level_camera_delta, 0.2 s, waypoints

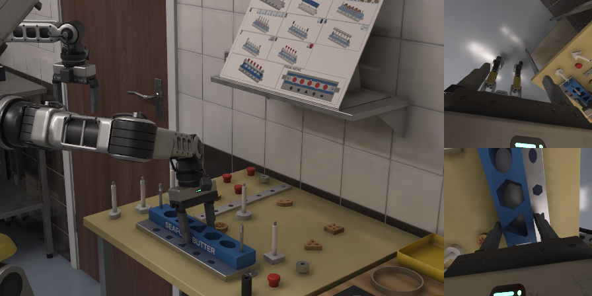R -53 722 1494, 13 98 -16, -77 0 -64, 66. L -405 509 1856, 0 100 0, 91 0 -42, 110. Base. Camera 757, 0 32 95, 100 0 0

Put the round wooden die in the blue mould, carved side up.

R499484500500500500507 L500500500
